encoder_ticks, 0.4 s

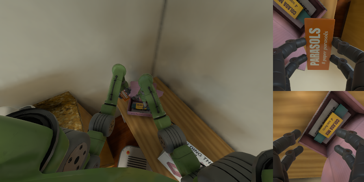R joints -29 -10 75 46 56 -142 47, 464 19 220, 1 1 -100, 78 62 1, 64, tips 19 -40 147, 18 40 147, -18 40 146, -18 -40 146. L joints -2 -14 80 46 59 -147 16, 505 185 235, 0 0 -100, -71 71 0, 45, tips 19 31 146, 18 -30 146, -18 -30 146, -18 31 146. Torso joints 816. Base. Camera 106 12 854, 59 10 -80, 16 -99 0
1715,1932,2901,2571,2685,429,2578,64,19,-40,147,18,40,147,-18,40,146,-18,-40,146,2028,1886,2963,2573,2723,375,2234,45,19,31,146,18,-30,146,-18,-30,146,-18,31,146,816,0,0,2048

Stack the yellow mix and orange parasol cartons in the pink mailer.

1740,1843,2988,2613,2782,315,2305,64,19,-40,147,18,40,147,-18,41,147,-18,-41,147,1964,1923,2847,2648,2718,380,1895,30,19,22,144,18,-15,142,-18,-15,142,-18,15,143,814,0,0,2048
